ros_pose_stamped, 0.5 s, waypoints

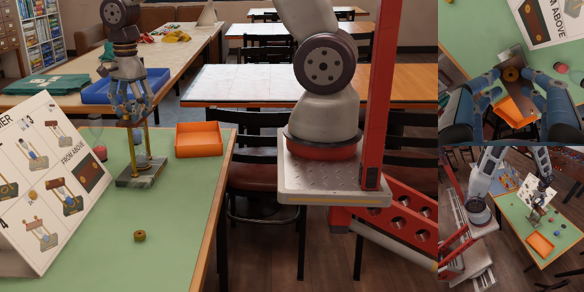R 733 -100 986, 0 0 -100, 88 -47 0, 34, tips 19 -25 146, 18 25 146, -18 25 147, -18 -25 147. Base. Camera 369 939 1337, 12 -91 -39, -99 -12 -3
pose: {position: {x: 0.7334, y: -0.0999, z: 0.9863}, orientation: {x: -0.857, y: -0.516, z: 0.000, w: 0.000}}
gripper: {position: 0.0343}
thumb: {thumb_x: 0.0188, thumb_y: -0.0251, thumb_z: 0.1464}
index: {index_x: 0.0184, index_y: 0.0252, index_z: 0.1462}
middle: {middle_x: -0.0184, middle_y: 0.0250, middle_z: 0.1466}
ring: {ring_x: -0.0184, ring_y: -0.0247, ring_z: 0.1468}
base: {forward: 0.0000, left: 0.0000, turn_left: 0.000}

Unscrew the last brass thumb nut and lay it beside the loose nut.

pose: {position: {x: 0.7252, y: -0.0827, z: 0.9863}, orientation: {x: -0.998, y: 0.064, z: 0.000, w: 0.000}}
thumb: {thumb_x: 0.0188, thumb_y: -0.0252, thumb_z: 0.1463}
index: {index_x: 0.0184, index_y: 0.0253, index_z: 0.1462}
middle: {middle_x: -0.0184, middle_y: 0.0245, middle_z: 0.1465}
ring: {ring_x: -0.0184, ring_y: -0.0248, ring_z: 0.1467}
base: {forward: 0.0000, left: 0.0004, turn_left: 0.000}
